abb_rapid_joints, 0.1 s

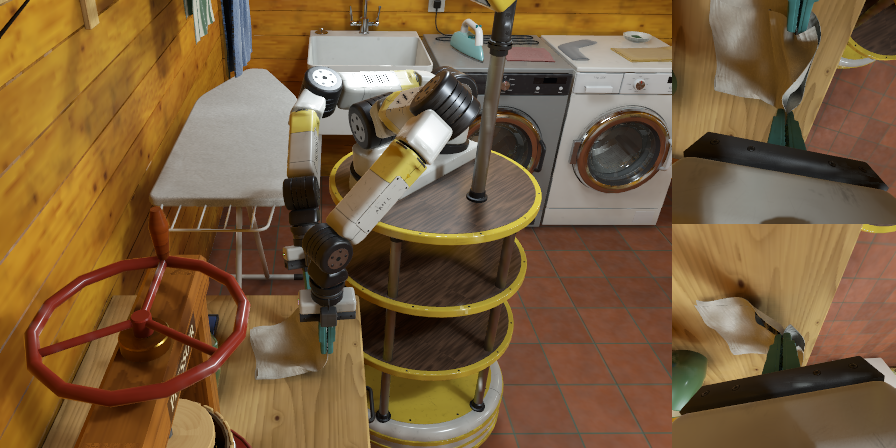R joints -61 89 62 79 -66 43 -22, -61 521 87, -39 22 -89, -49 -87 0, 2. L joints -20 -57 -120 102 -58 51 63, -173 596 88, 5 -5 -100, -64 -76 0, 2. Camera -846 1279 986, 59 -61 -53, -72 -70 1
T_ROB_R: MoveAbsJ [-60.6,89.3,61.6,78.8,-65.8,43.5,-21.8], vmax, fine, tool0;
T_ROB_R: g_MoveTo 1.8;
T_ROB_L: MoveAbsJ [-20.1,-57.2,-120.5,102.5,-57.7,50.6,63.1], vmax, fine, tool0;
T_ROB_L: g_MoveTo 2.2;

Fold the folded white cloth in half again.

T_ROB_R: MoveAbsJ [-60.4,87.9,60.9,78.0,-65.4,42.3,-17.5], vmax, fine, tool0;
T_ROB_R: g_MoveTo 2.9;
T_ROB_L: MoveAbsJ [-22.4,-56.8,-119.9,100.9,-56.5,52.0,64.1], vmax, fine, tool0;
T_ROB_L: g_MoveTo 3.1;
